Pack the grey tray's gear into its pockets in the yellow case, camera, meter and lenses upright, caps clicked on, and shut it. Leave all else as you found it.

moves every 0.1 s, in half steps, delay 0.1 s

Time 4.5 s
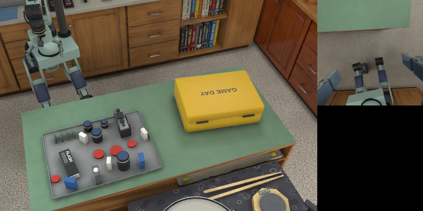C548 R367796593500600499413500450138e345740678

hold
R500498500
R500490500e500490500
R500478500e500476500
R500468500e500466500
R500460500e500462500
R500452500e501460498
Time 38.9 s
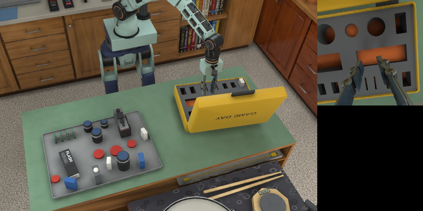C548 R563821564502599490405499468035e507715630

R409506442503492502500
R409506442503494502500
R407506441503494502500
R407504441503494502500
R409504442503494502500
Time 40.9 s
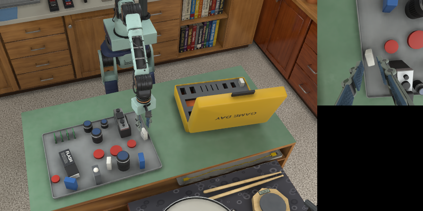C548 R489830518500600499413500450035e473732600

hold
R502510501
R500522503
R499534502
R499538502
R500534500
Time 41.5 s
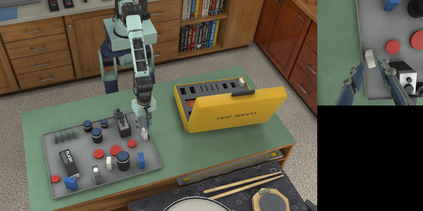C548 R489836518500600499413500450035e473735599

R500524500
R500514500
hold
hold
R500500500501500498475
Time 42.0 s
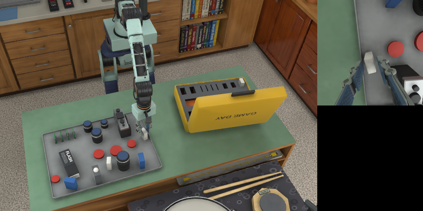C548 R489840518500600499413500450035e473736598

R500500500
R500500500500500500500
hold
hold
hold
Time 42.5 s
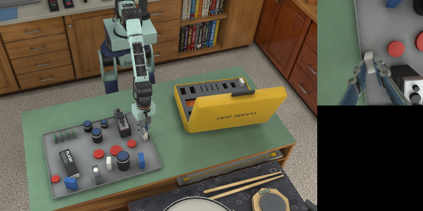C548 R489840518500600499413500450019e473736598

hold
hold
R500482500
R502460501
R512440514
R527430530500502500500
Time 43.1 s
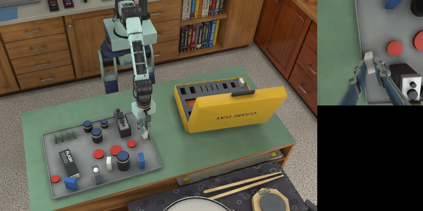C548 R489836518500600499413500450019e473734599

R546444552500506500500
R563466569502508501500
R569480579502508501500
R571480578502508501500
R570478577503508500500
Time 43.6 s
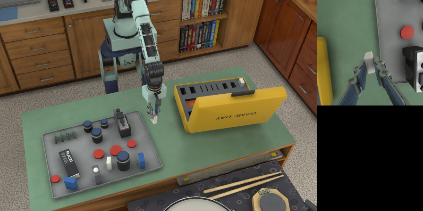C548 R502824533500600499411499455019e479718611

R570478577503508500500
R573480577501506498500
R573482572500506500500
R579486569502508501500
R583488567503508500500
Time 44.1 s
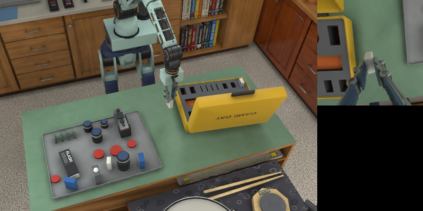C548 R522818554500600499408500461019e487708624

R585488563501508498500
R584490561500508500500
R587494557500508500500
R590496553501508498500
R594496551501506498500
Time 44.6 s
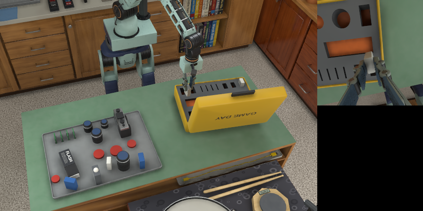C548 R549816573500600499405500469019e499707633

R595500546500506500500
R596502545500508500500
R597502540500508497500
R596502539500508497500
R597504540501508498500
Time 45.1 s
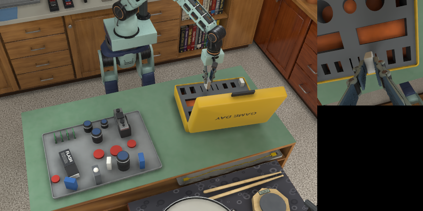C548 R575816585501600500403501476019e513715636

R596508539500506500500
R585512536498506499500
R556522525
R524530511500502497500
R507520500
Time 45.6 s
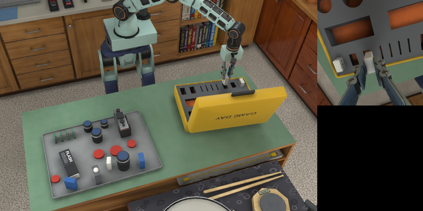C548 R596819594500600500402500482019e524725638

hold
hold
hold
hold
R500504500
R500508500499500502500
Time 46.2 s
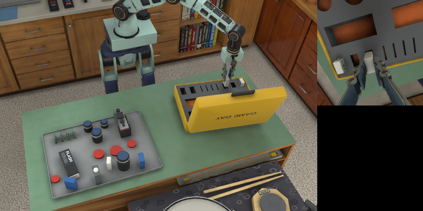C548 R597821594501600500402501482019e524726638

R500512500
R500512500
R499512502
R499512502
R500508500
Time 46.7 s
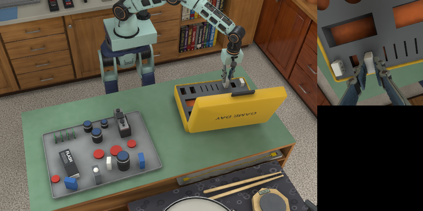C548 R597825594501600499402500482019e525728638

hold
hold
hold
R500510500
R500520500
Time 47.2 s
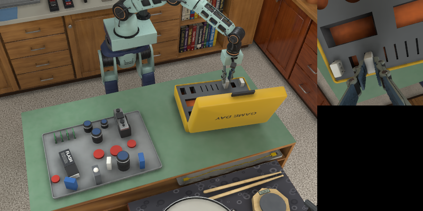C548 R597826594501600499402500482019e525728638

R500524500
R500522500500500500511
R499512502
R500504500
R500500500
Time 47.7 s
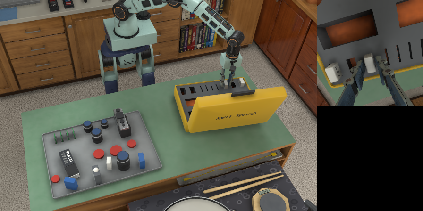C548 R597831594500600499402500482030e526730637

R500498500
R500482500
R497462498
R480444490500506500500
R459438482500512503540
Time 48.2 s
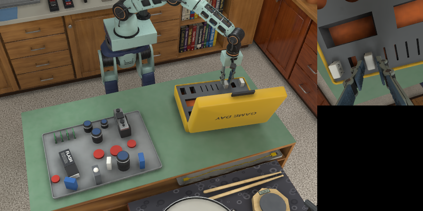C548 R595823593501600499401500484030e524726638

R431458469499520504540
R412486461498526506540
R402498454498530506540
R404498455496530505540
R401498456496530505540
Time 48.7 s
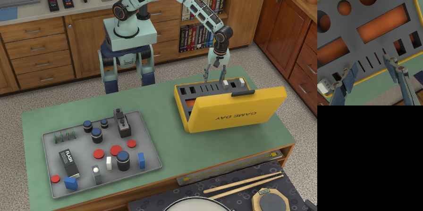C548 R574818584497600498400497505072e515717638

R402498457496528505540
R400498453496528505540
R402498454498530506530
R402498454495530506500
R404500455495528506500
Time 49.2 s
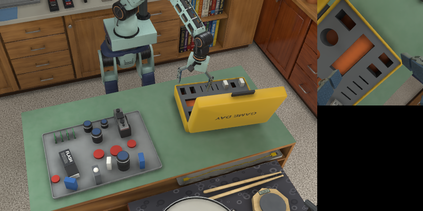C548 R547818571492600496406494533138e505709636

R404498458495528506500
R399498455494530505500
R402498454495530504500
R405498457495528504500
R401500456494528505500
